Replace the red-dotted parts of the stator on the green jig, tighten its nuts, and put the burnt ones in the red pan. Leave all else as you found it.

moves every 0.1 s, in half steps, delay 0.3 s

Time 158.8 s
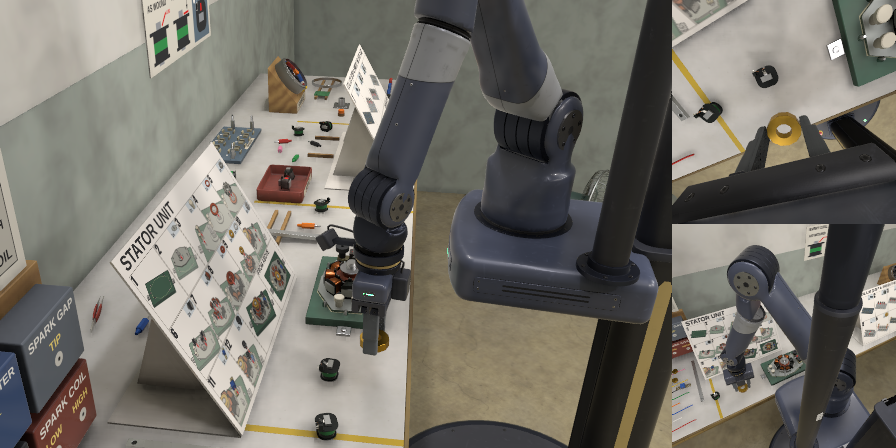C527 R516647457500600500526500597043e540509476

R487488618
R486496622
R487500618
R487504608
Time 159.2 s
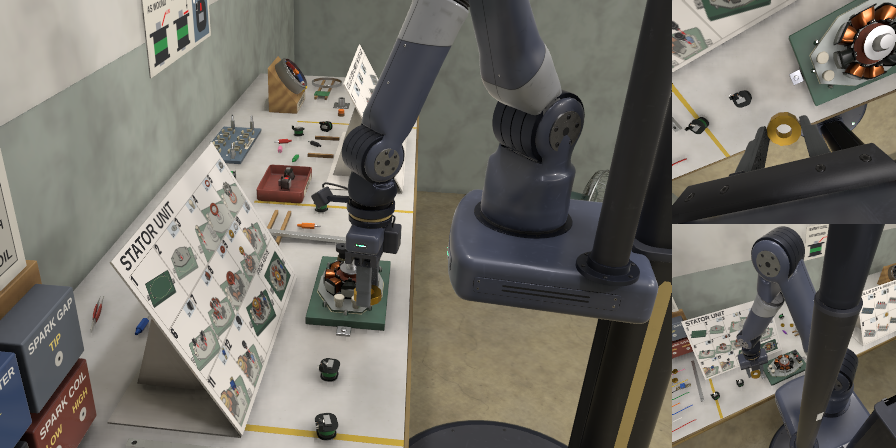C527 R514642478501600499526501597043e540503492

R490508598
R491514586
R492520574
R494526548
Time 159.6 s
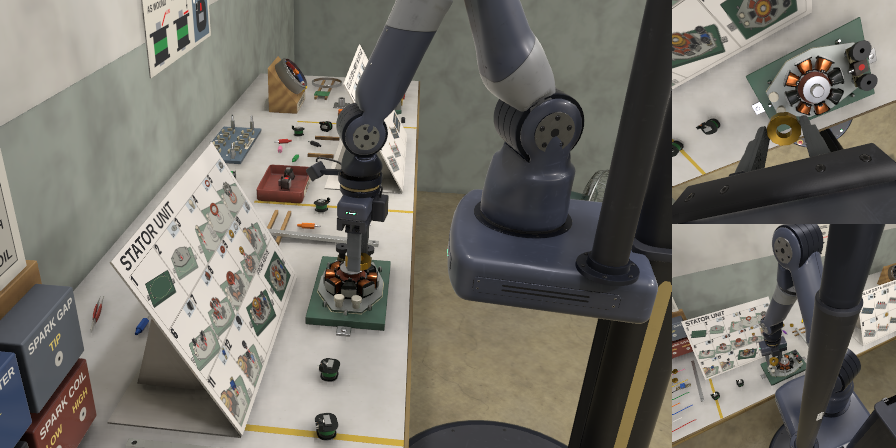C527 R511643501501600499526501597043e537503505

R497528522
R500518506
hold
R502500500500500502500
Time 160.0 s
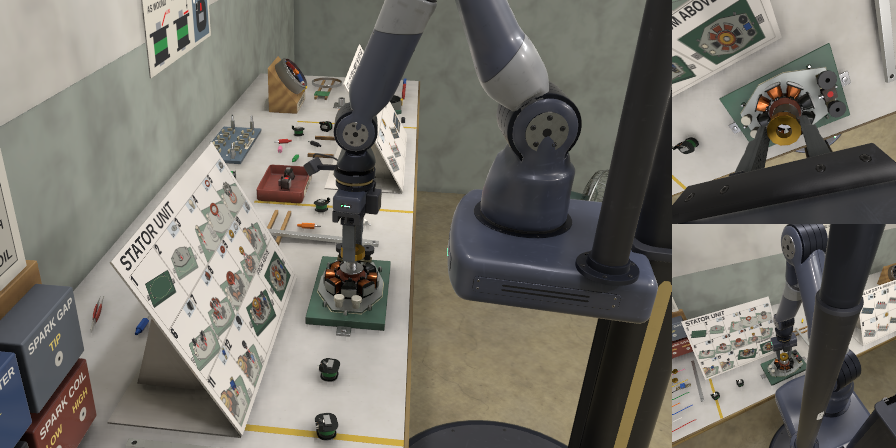C527 R510648512501600500526500597043e531507512

hold
hold
hold
hold
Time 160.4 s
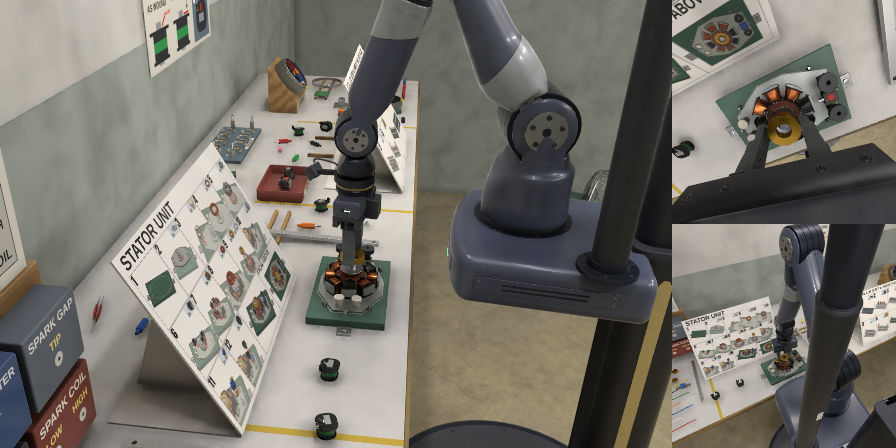C527 R510649512500600500526500597043e530508512

hold
R498500500
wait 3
R503500503
R503504503
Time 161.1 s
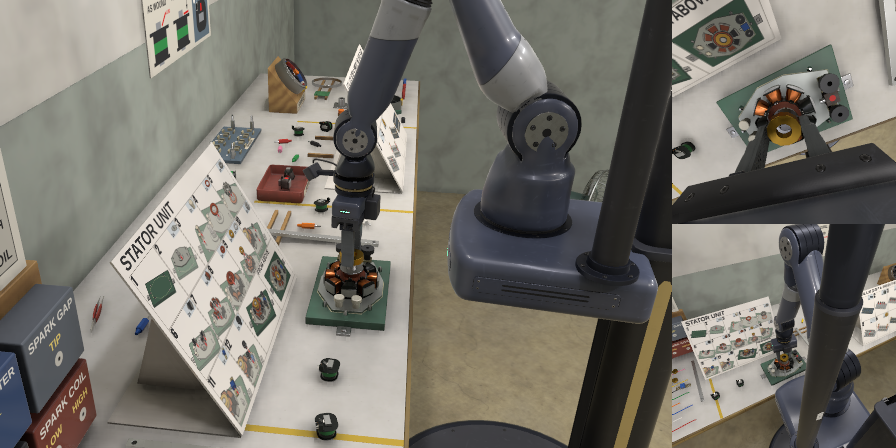C527 R510649512500600500526500597043e529508512

R503506503
R501508502
R502510500
R502510500
R501494502
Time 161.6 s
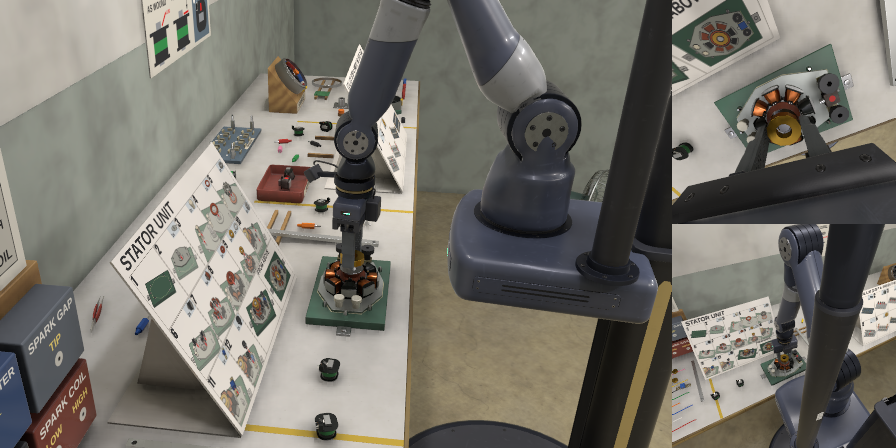C527 R510651512500600500526501597043e528509513

hold
hold
hold
hold
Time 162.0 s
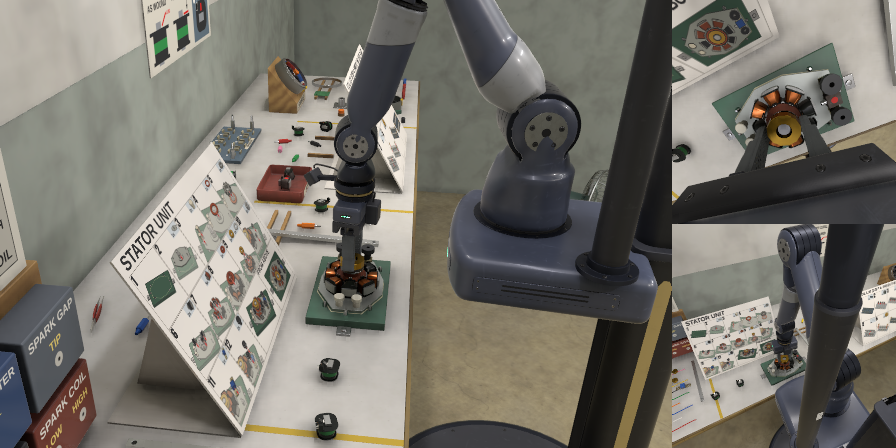C527 R510651513500600499526501597043e527509513

hold
R502500499
R502502500
R502504500
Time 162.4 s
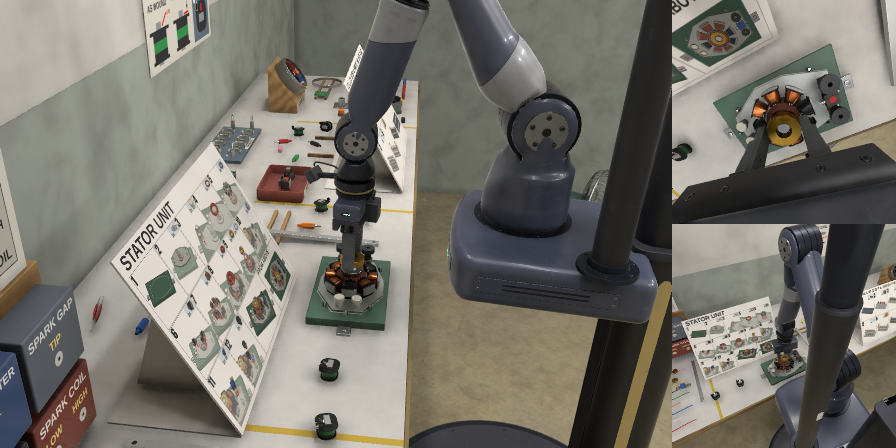C527 R510651513500600500526500597043e528509513

R502506500
R502510500
R501510502
R502498500
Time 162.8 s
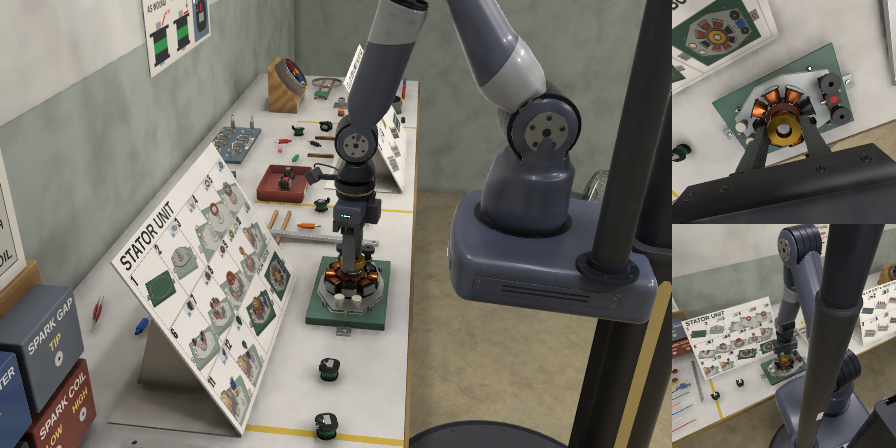C527 R510652512500600500526500597043e527510513

hold
hold
hold
hold
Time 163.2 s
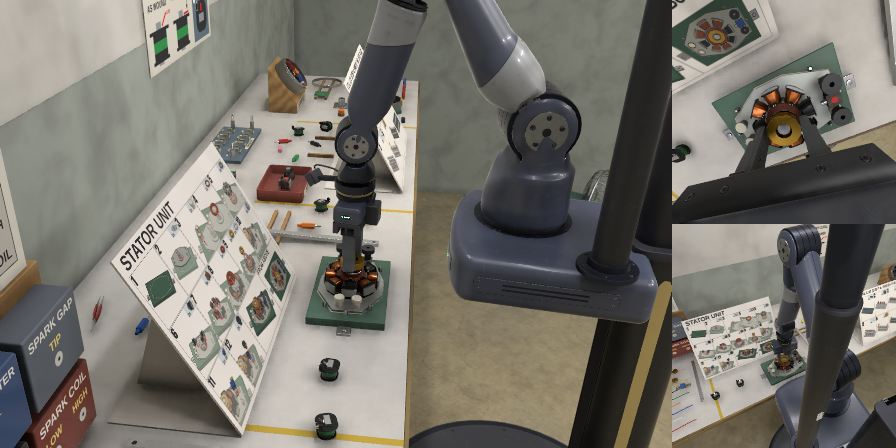C527 R510652512500600500526500597043e527510512

hold
R501498502500550500500
R502498500500600498500
R502500500500616498500
R502500500500616500500
R502498500500616500500
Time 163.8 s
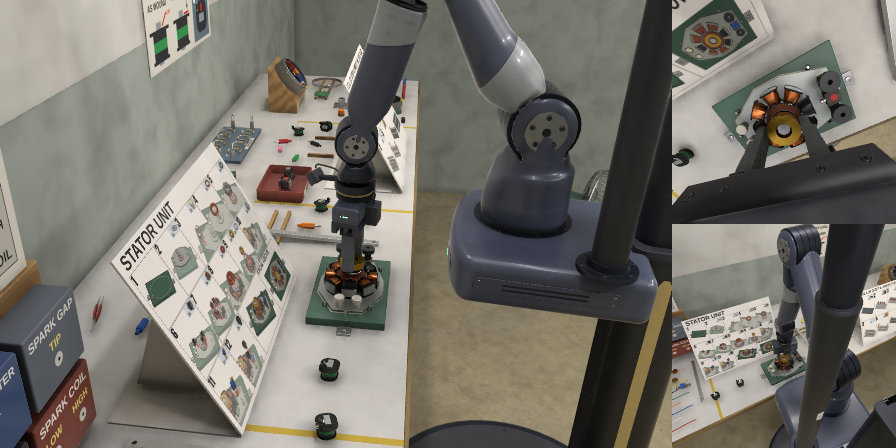C527 R510652513500600500550500587043e527510512

R502498500500616500500
R502498500500620500500
R502498500500618500500
R502498500498618500500
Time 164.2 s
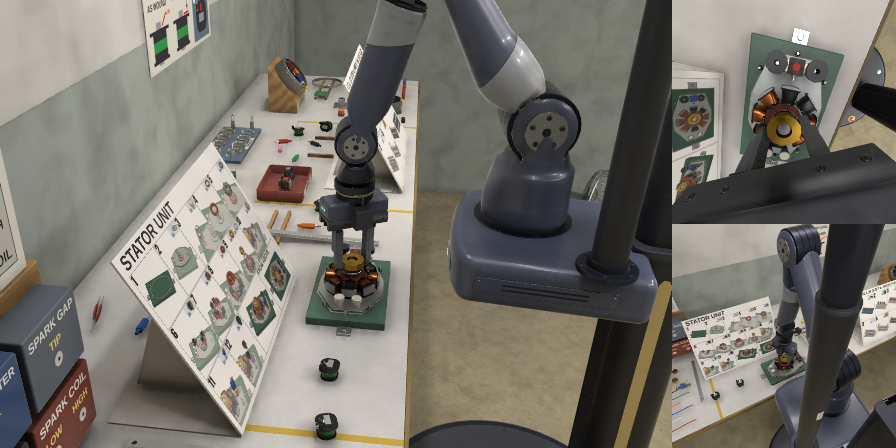C527 R510652512500600500599500517043e526510512

R502498500498616500500
R502498500500618498500
R502498500500618498500
R502498500498618500500
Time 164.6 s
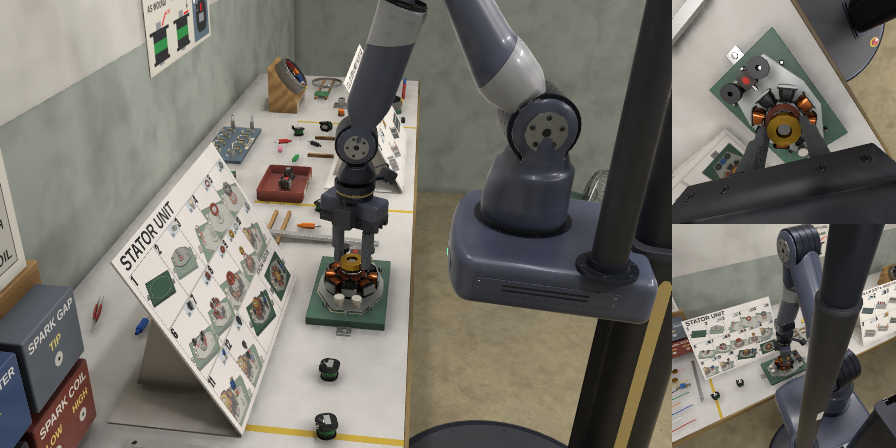C527 R510652512500600500575500434043e526510512

R502498500498618500500
R502498500500620500500
R502498500500616500500
R502498500500620500500
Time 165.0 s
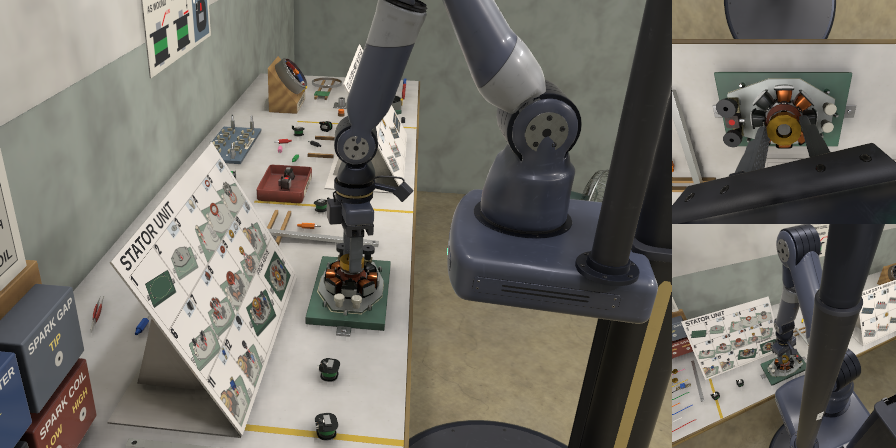C527 R510652512500600500495500400043e526510512

R502498500500618500500
R502498500500620500500
R501498502500616500500
R501498502500618500500
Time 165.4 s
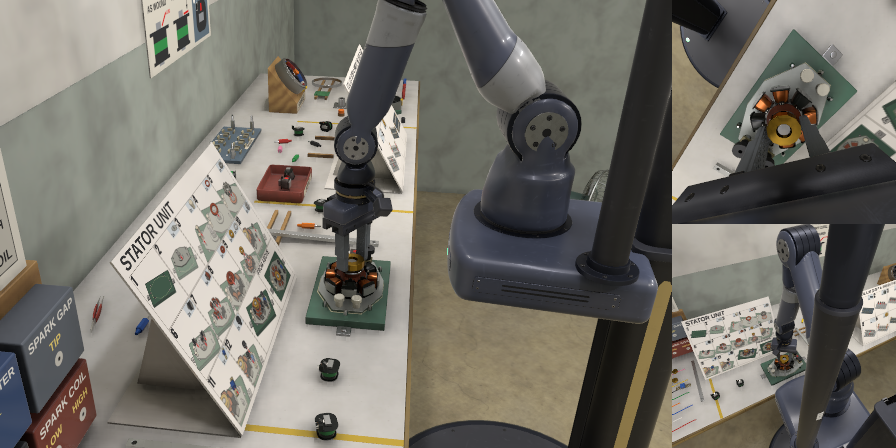C527 R510652512500600500419500442043e526510512

R501498502500618500500
R502498500500620500500
R502498500500620500500
R502498500500616500500
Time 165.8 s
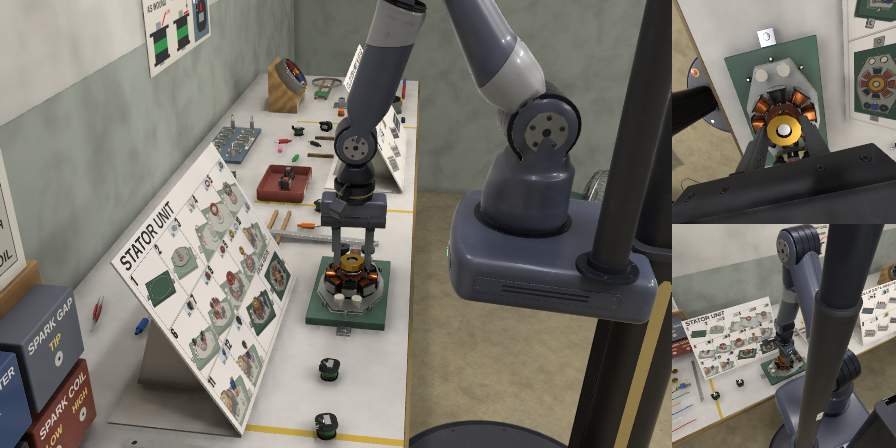C527 R510652512500600500407500537043e526510512

R502500500500604500514
R502500500500520500507
R502498500500430500500
R501498502500388500500
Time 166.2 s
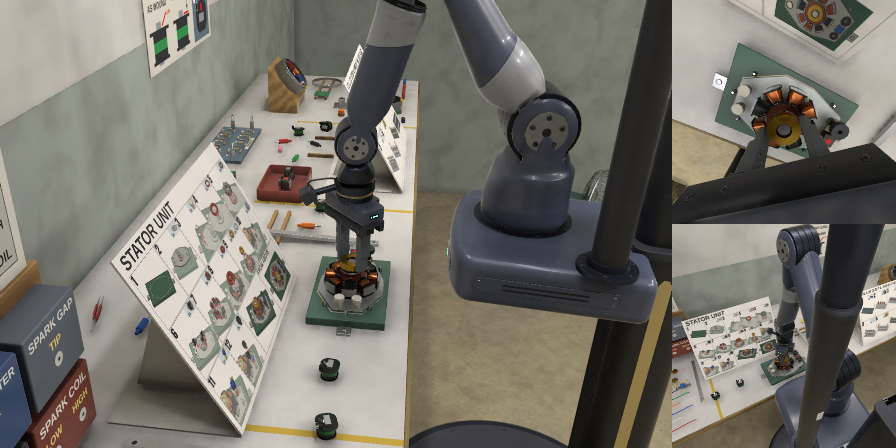C527 R510652512500600500467500594047e526510512

R501500502500382500500
R502500500500384500500
R500500500500382500500
R500498500500382500500
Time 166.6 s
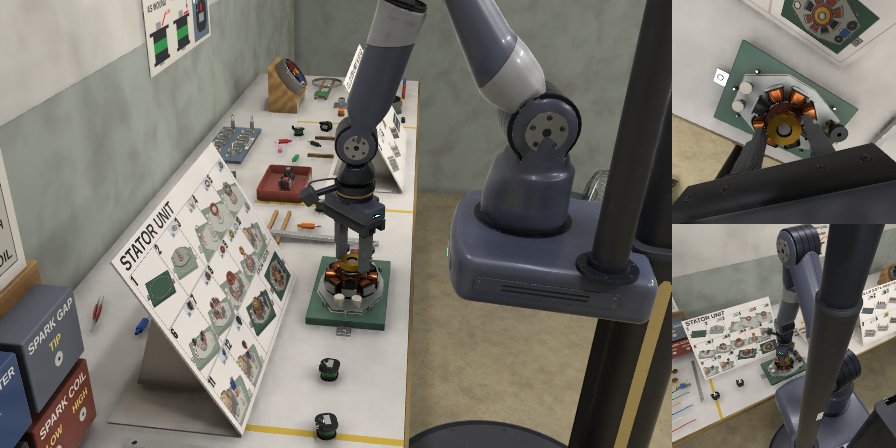C527 R510652513500600500421500561050e526510512

R502498500498384500500
R502500500498382500500
R501500502500382502500
R501500502500384502500
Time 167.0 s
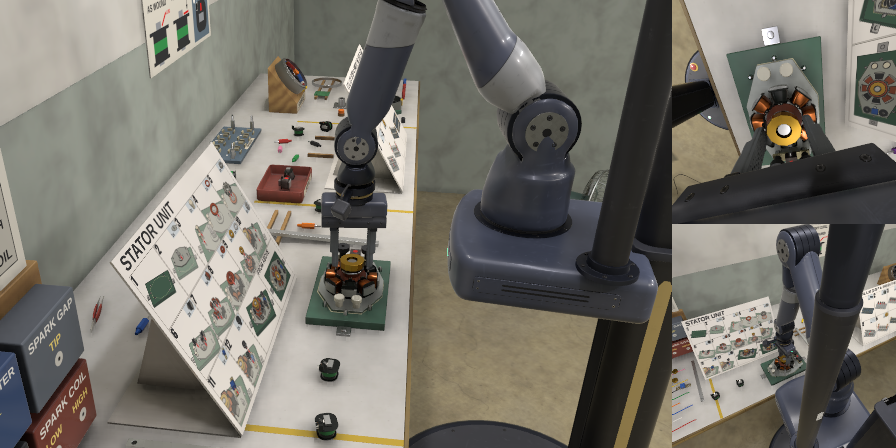C527 R510652512500600500406500466050e526510512

R502498500500382500500
R500498500500380500500
R500500500500384500500
R501500502500382500500
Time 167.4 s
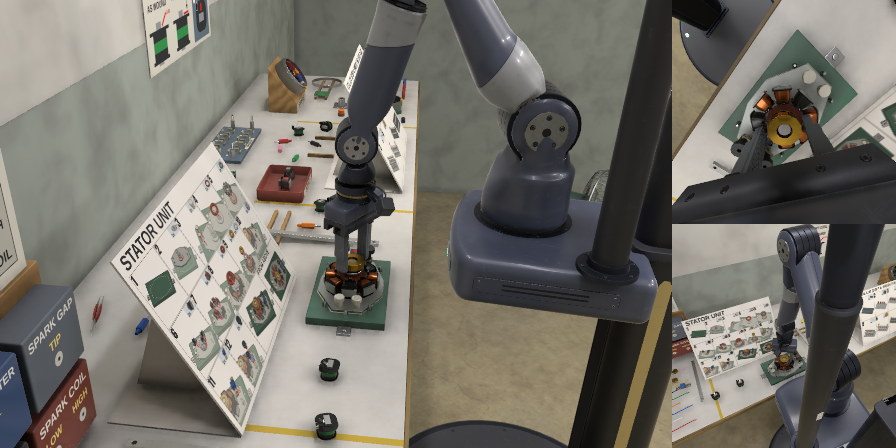C527 R510652513500600500457500410050e526510513

R502500500500380502500
R502498500500382502500
R502498500500384500500
R502500500500382500500
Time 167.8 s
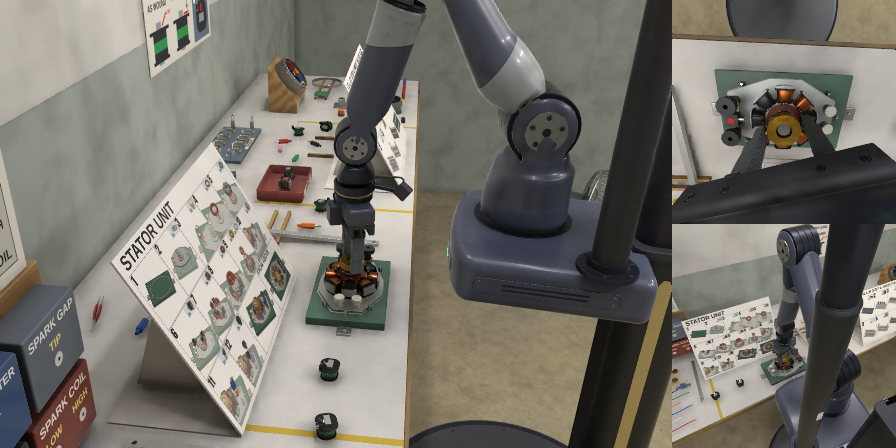C527 R510652513500600500544500410050e526510513

R500500502500382502500
R501498502500380502500
R502498500502382500500
R502500500502382500500
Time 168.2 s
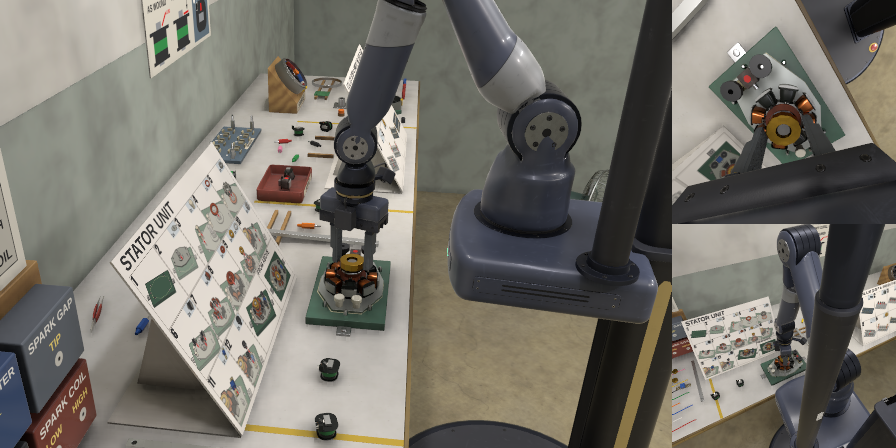C527 R510652512500600499599500489050e526510513

R500500500500382500500
R502500500498382500500
R502500500500390502500
R501498502500432502500
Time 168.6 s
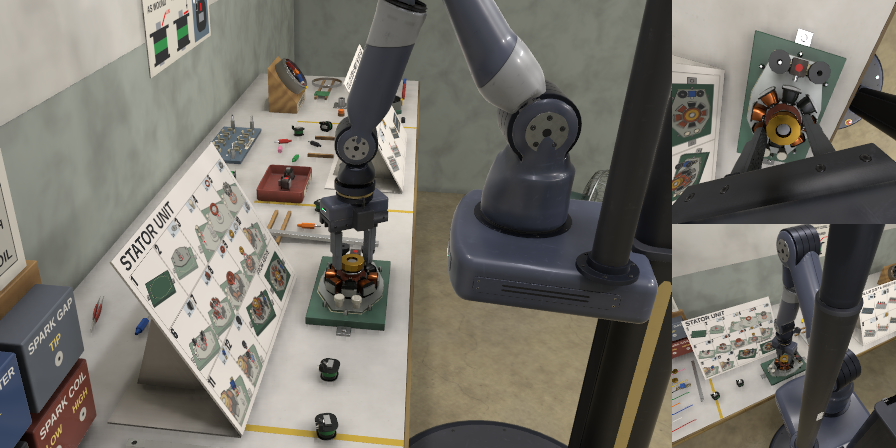C527 R510652512500600500571500570050e526510512

R500498502500476500500
R500500500500496500500
R502500500
hold
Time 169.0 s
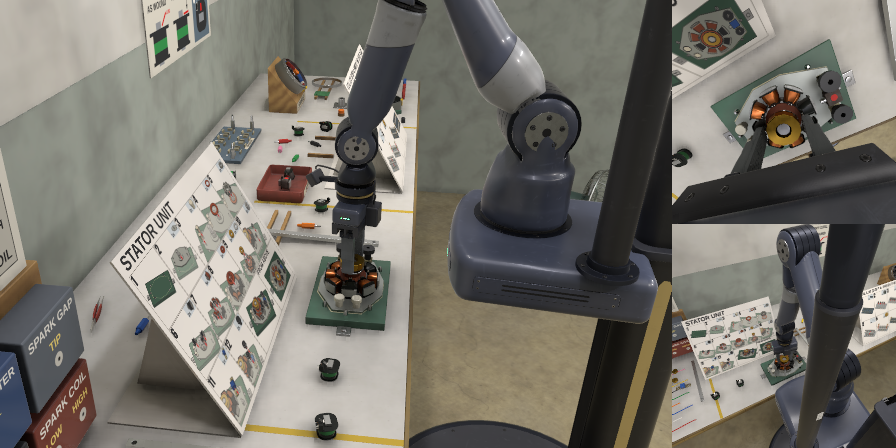C527 R510652513500600500526500597050e526510512

R502498500500510500487
R500498500500550500500
R500500502500594500500
R500500502500614500500
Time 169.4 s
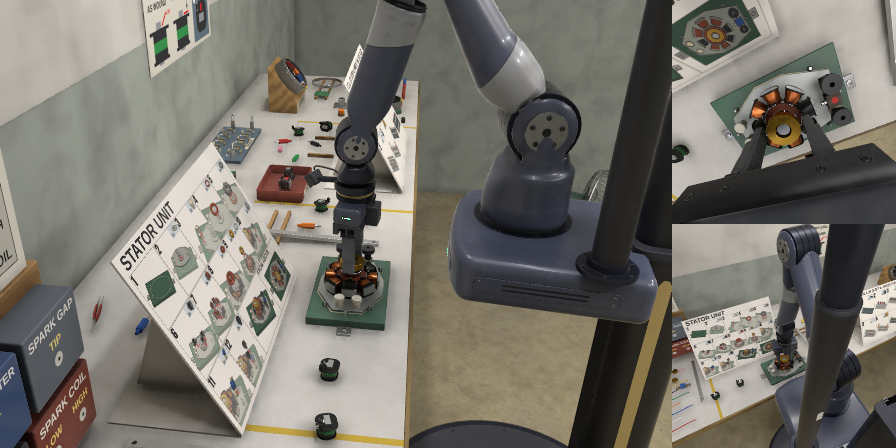C527 R510652513500600500526500596050e526510512

R501500502500618500500
R501500502500618500494
R501500502500618500500
R501500502500620500500
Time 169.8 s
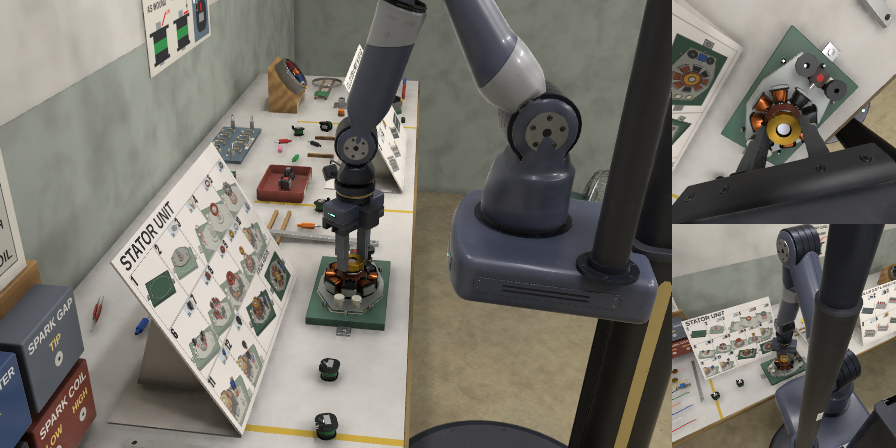C527 R510652512500600500582500557042e526510512

R501500502500616500500
R501500502500618500500
R503500503498622500500
R503500503498620500500
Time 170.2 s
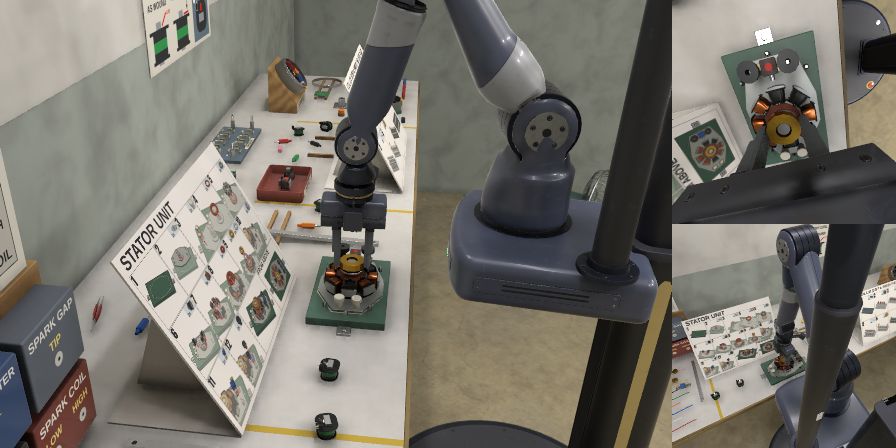C527 R510652512500600500593500463042e526510512

R503500503500618498500
R503500503500616498500
R504500501499618498500
R504500501498620500500
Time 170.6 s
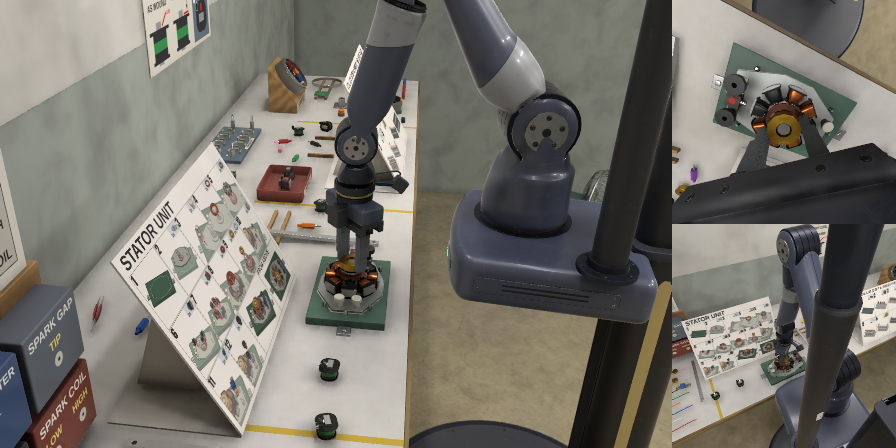C527 R510652512500600500528500404042e526510512

R504500501498618500500
R504500501498620500500
R504500501498618500500
R502500500498618500500
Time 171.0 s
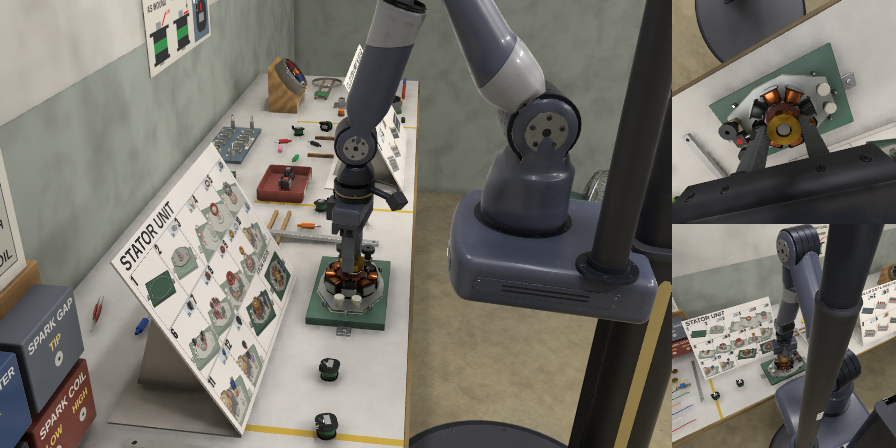C527 R510652513500600500443500418042e526510512

R502500500498616500500
R502500500500616500500
R502500500500620500500
R502500500500618500500
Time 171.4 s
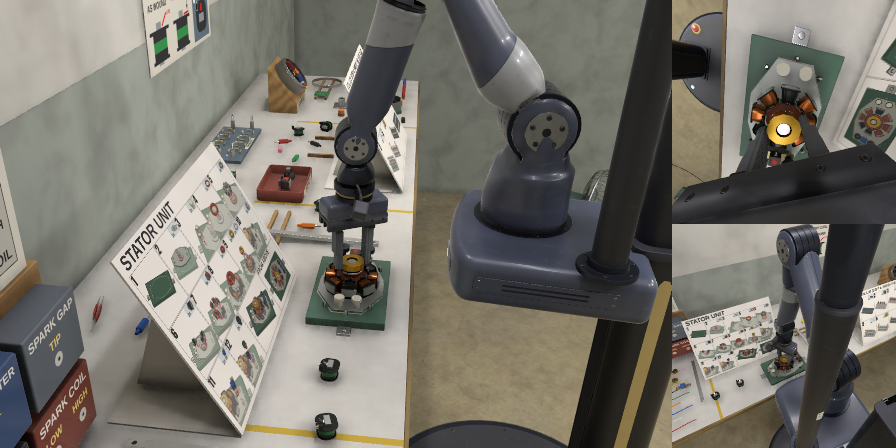C527 R510652513500600500400500493042e526510512

R502500500500618500500
R502500500498620500500
R500500500500604500514
R500500500500520500508
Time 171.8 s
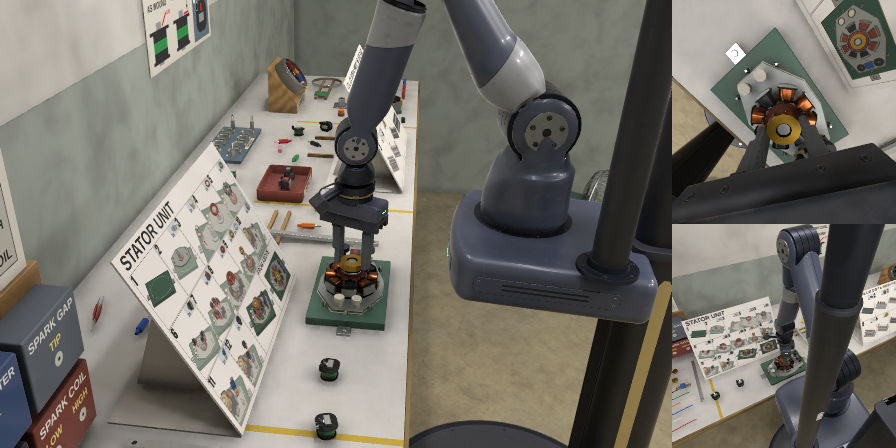C527 R510652513500600500424500565042e526510512

R500500500498432500500
R502498500498390500500
R501498502500380500500
R501500502500382502500
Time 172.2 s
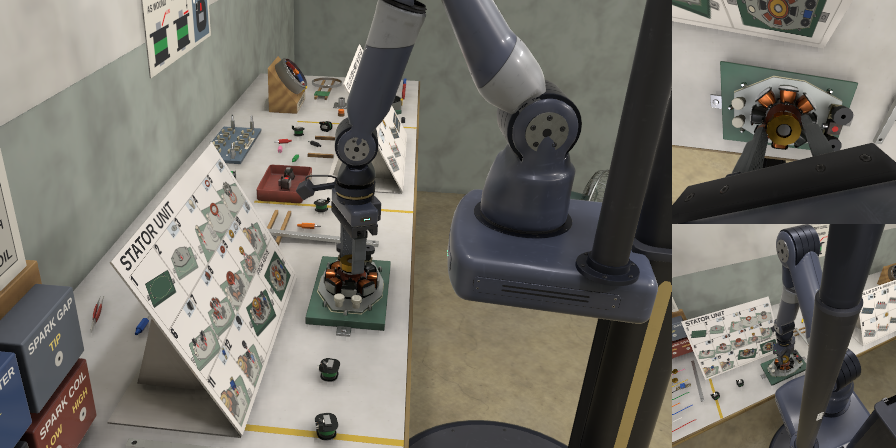C527 R510653512500600500446500584050e526510512

R502500500500380502500
R502500500500384500500
R500498500500382500500
R500498500500380500500
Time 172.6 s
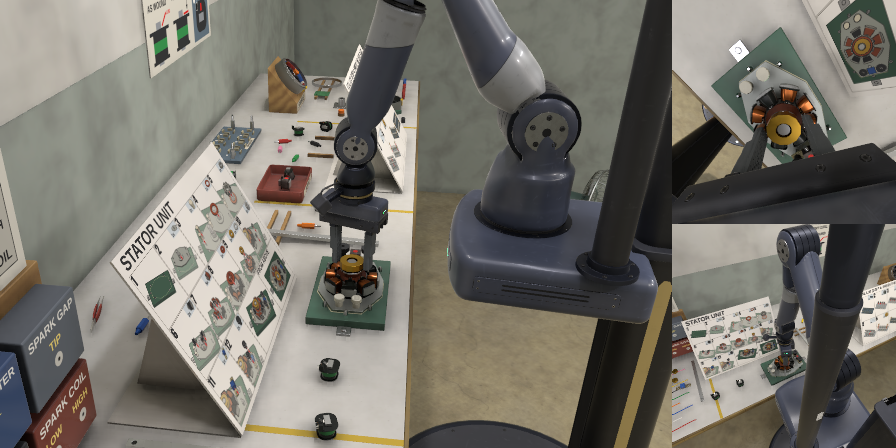C527 R510653513500600500402500521050e526510513

R502498500500380500500
R502500500500384500500
R501500502500384502500
R501500502500382502500
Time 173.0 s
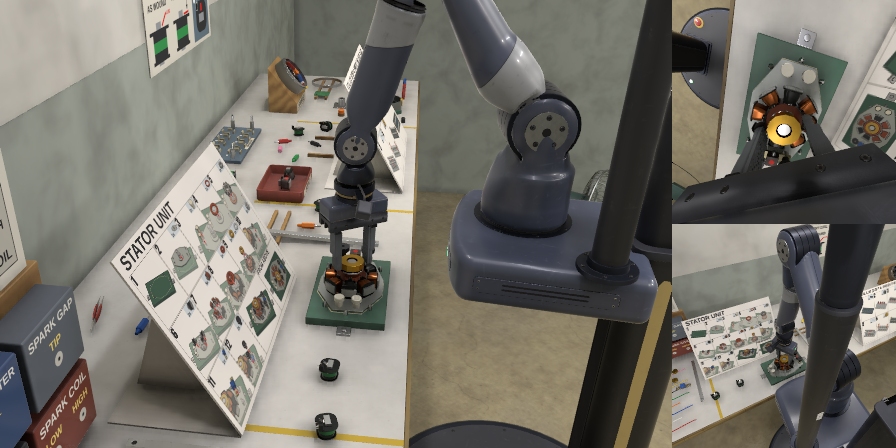C527 R510652512500600500423500437050e526510512

R502500500500382500500
R500500500500384500500
R500498500500380500500
R502498500500384500500
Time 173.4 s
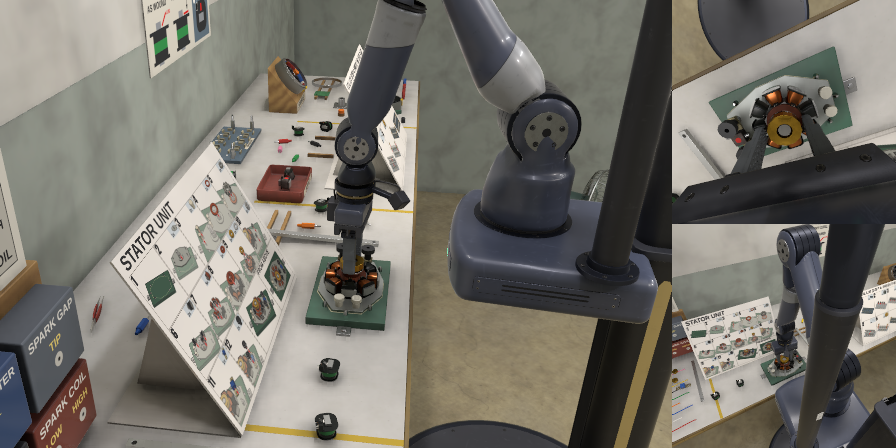C527 R510652513500600500500500400050e526510512

R502500500500382500500
R501500502500382502500
R501498502500382502500
R502498500500384500500
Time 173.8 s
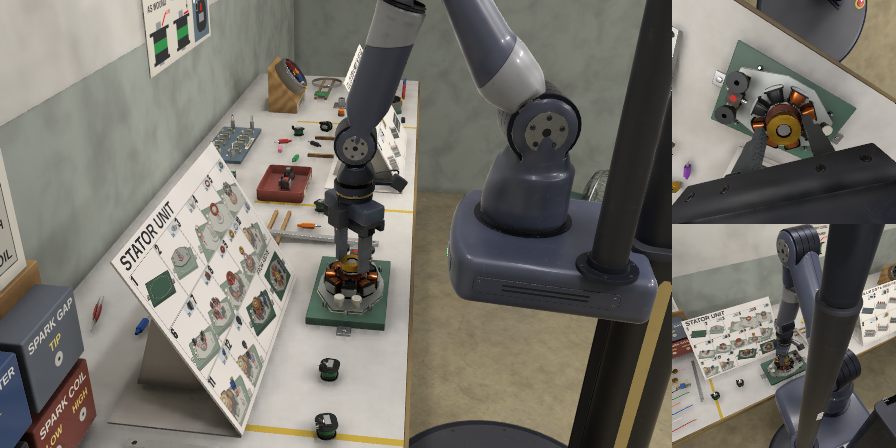C527 R510652512501600500585499447050e526510512

R500500500500384500500
R500500500500382502500
R502500500500382502500
R502498500500382500500
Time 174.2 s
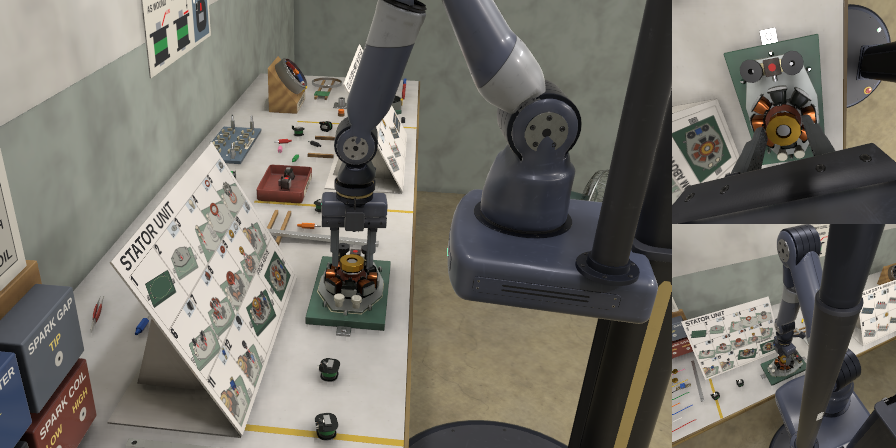C527 R510652512501600500595500533050e526510513

R501498502500392500500
R501500502500432502500
R502500500
R502500500500496500500
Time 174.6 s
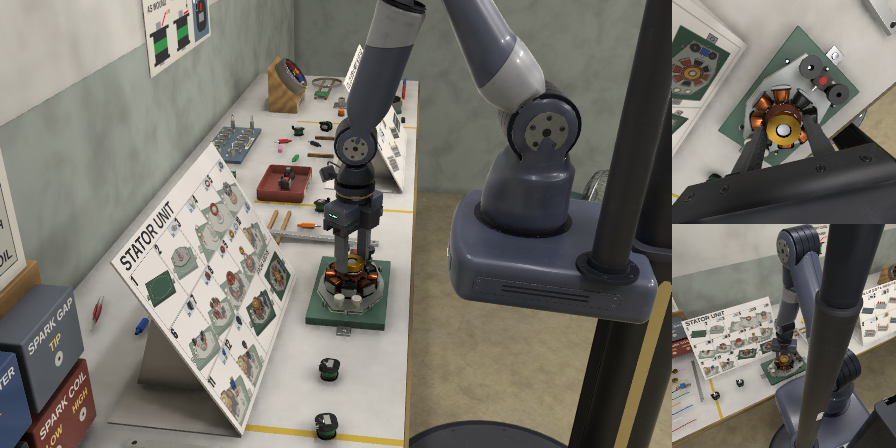C527 R510652512501600500545500590050e526510513

hold
hold
R500498500500552500487
R500498500500600500500
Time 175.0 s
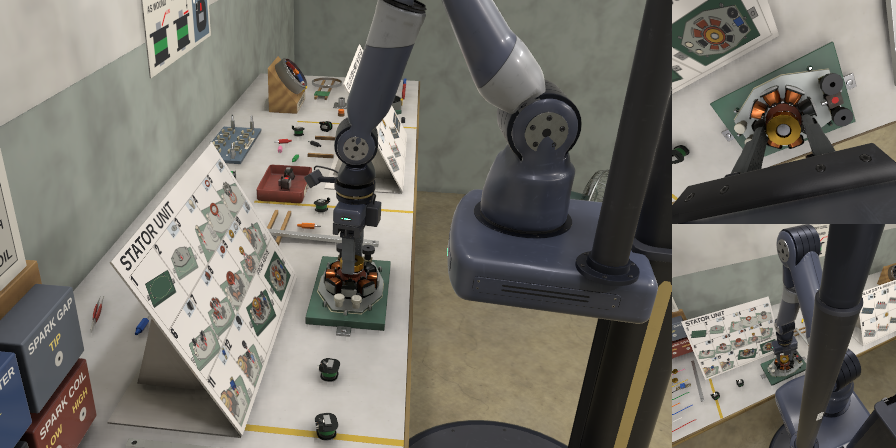C527 R510653513500600500525500597050e526510513

R500500500500618500500
R501500502500616500500
R501500502500618500500
R501500502500618500493
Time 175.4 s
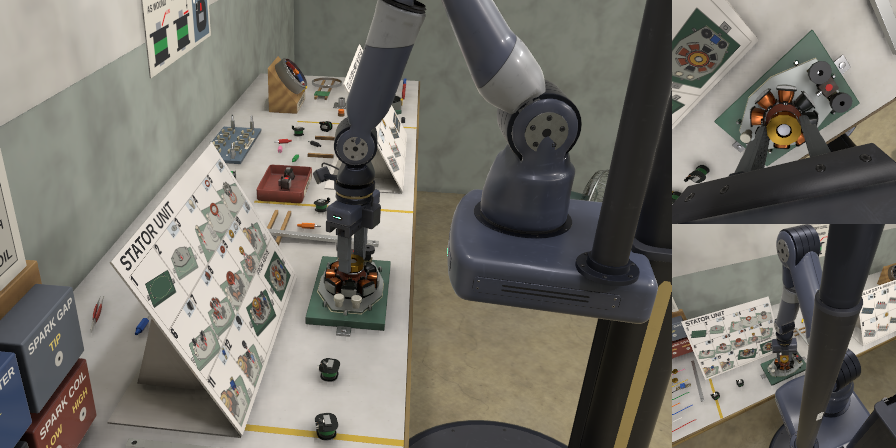C527 R510652512500600500567500574043e526510512

R501500502500618500504
R501500502500620500500
R501500502500616500500
R502500500500616500500
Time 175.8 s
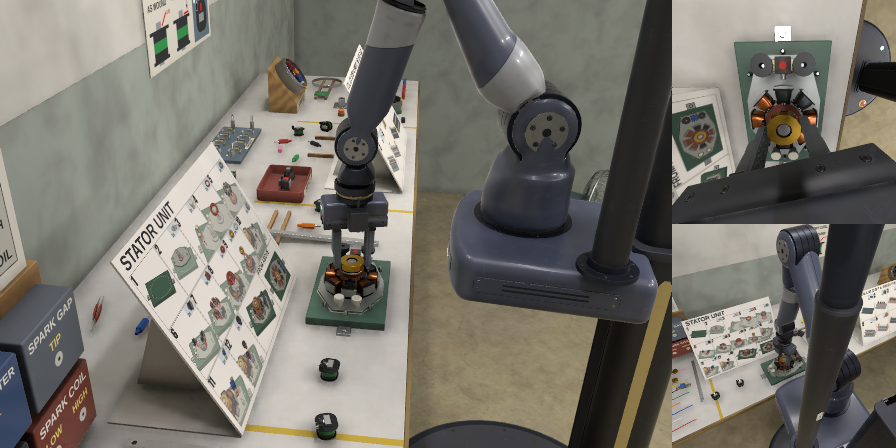C527 R510653512500600500600500493043e526510512

R502500500498618500500
R502500500498620500500
R502500500498620500500
R502500500498620500500
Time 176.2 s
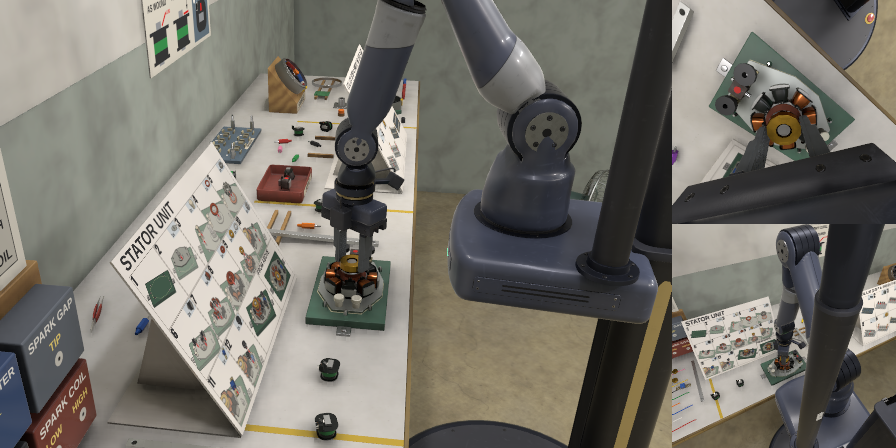C527 R510653512500600500549500413043e526510512

R502500500498616500500
R502500500498620500500
R502500500498616500500
R502500500498620500500
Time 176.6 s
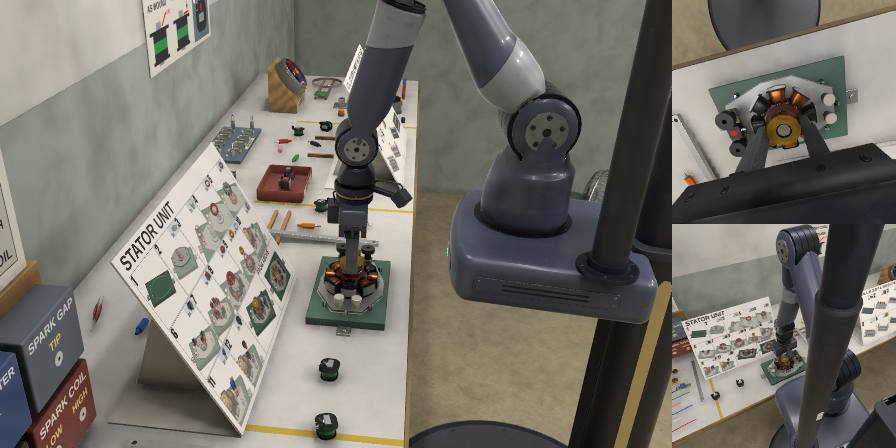C527 R510653512500600501472500404043e526510512

R502500500498618500500
R502500500500620502500
R502500500500616500500
R502500500500618500500
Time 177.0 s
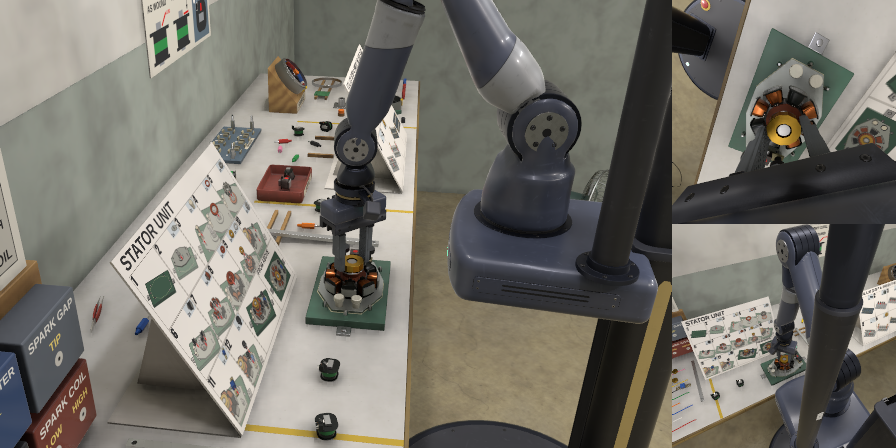C527 R510653512500600500408500462043e526511512

R502500500500620500500
R502500500500616500500
R502500500500616500500
R502500500500604500515
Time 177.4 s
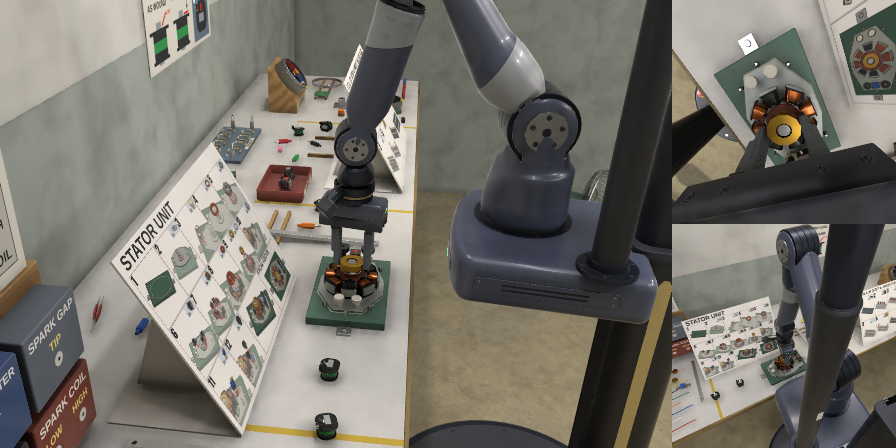C527 R510653512500600500413500549043e526511512

R502500500500518500507
R500498500500430500500
R500498502500390500500
R500500502500380502500
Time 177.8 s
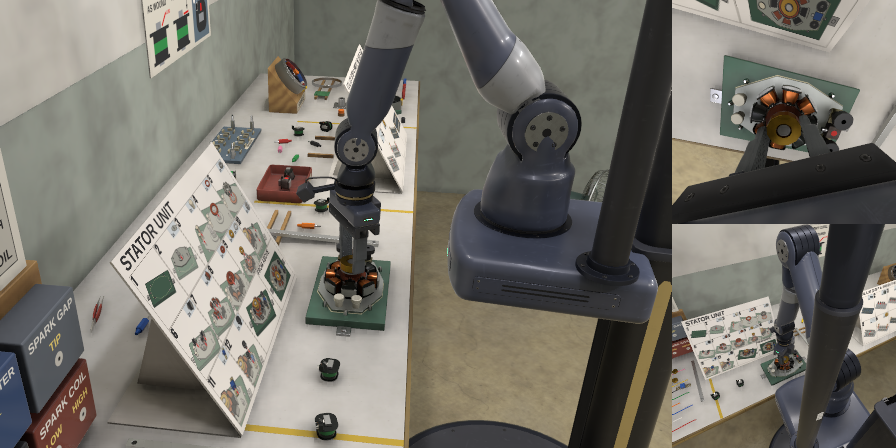C527 R510653512500600500463500593050e525511512

R502500500500380502500
R502498500500382500500
R502498500500382500500
R500500502500380500500
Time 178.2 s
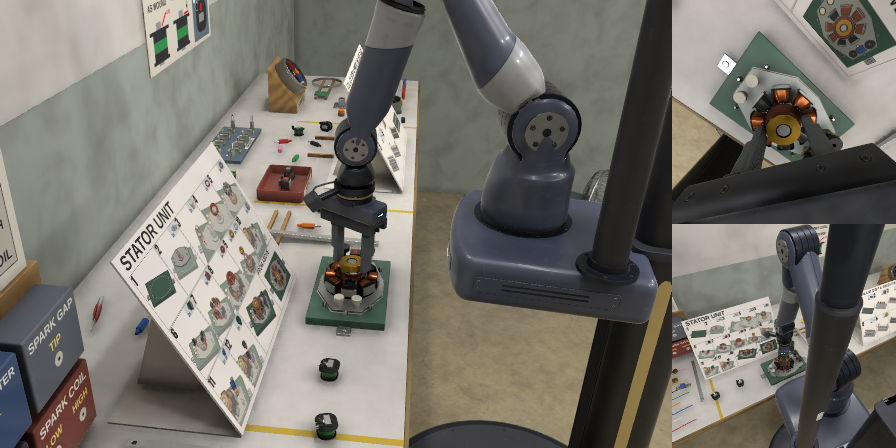C527 R510653512500600500405500532050e525511512

R501500502500384500500
R502500500500384500500
R502498500500384500500
R500498500500382500500
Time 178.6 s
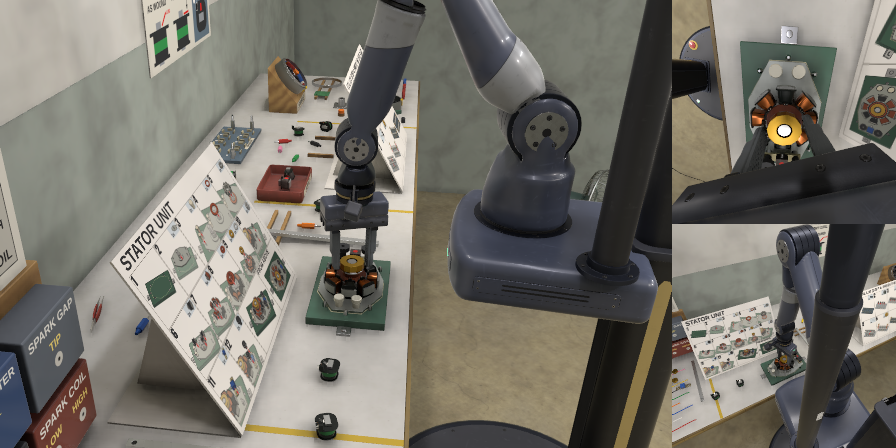C527 R510653513500600500416500446050e525511513

R500500500500382502500
R502500500500384502500
R503500503502382500500
R501498502502380500500
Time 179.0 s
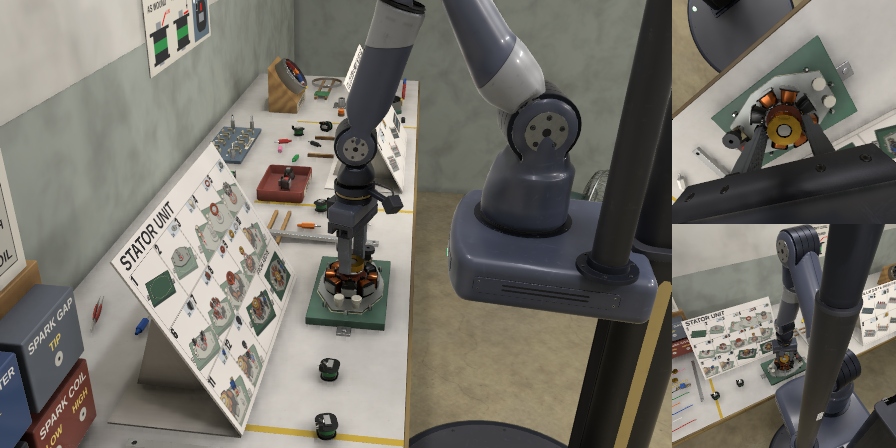C527 R510653512500600500478500402050e525511512

R500498500500382500500
R500500500500384500500
R502500500500382500500
R502500500500382500500
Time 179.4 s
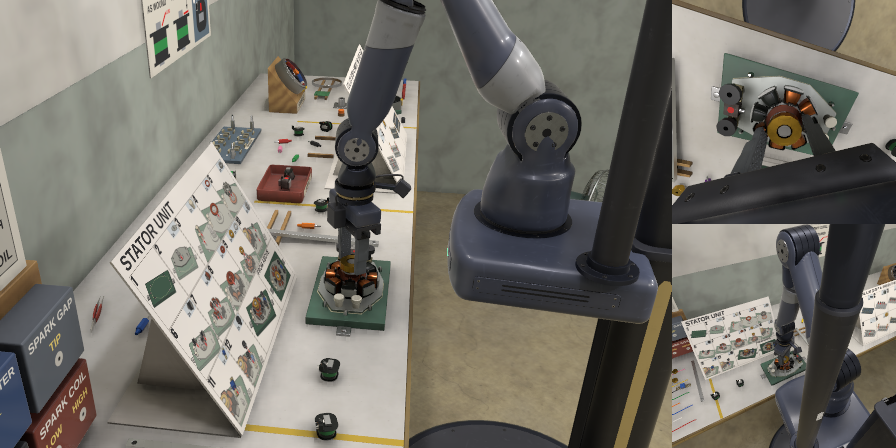C527 R510653513500600500562500422050e526510512

R502498500500382500500
R502498500500384500500
R501500502500382502500
R500500502500380502500
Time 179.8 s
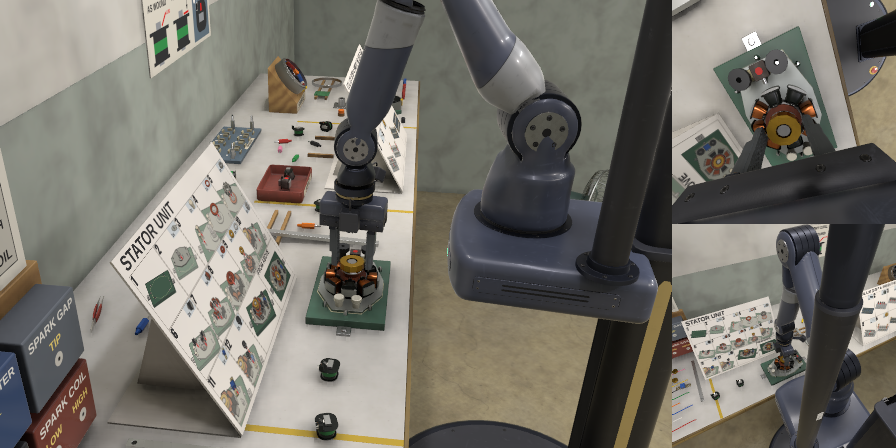C527 R510653512500600500600500500050e525511512

R502500500500382500500
R502498500502390500500
R502498500500432502500
hold
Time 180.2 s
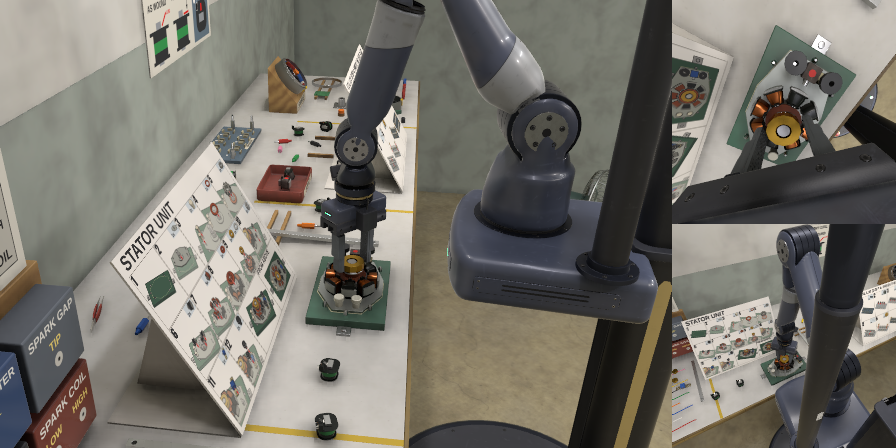C527 R510653512500600500554500584050e525511512

R500500502500496500500
hold
R502500500
R502500500500510500487
